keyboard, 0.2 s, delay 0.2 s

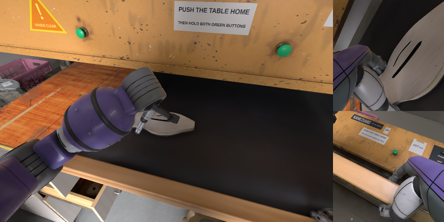R 314 400 104, -14 48 86, -3 -87 48, 29, tips 16 29 122, 21 73 126, 4 73 126, -12 72 121. L -72 359 393, -36 93 10, -27 0 -96, 85, tips 15 2 125, 21 -98 126, 4 -97 125, -13 -99 121. Camera 391, 0 63 77, 100 0 0

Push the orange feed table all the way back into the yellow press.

R> x15 L> x1 index 0 4 0
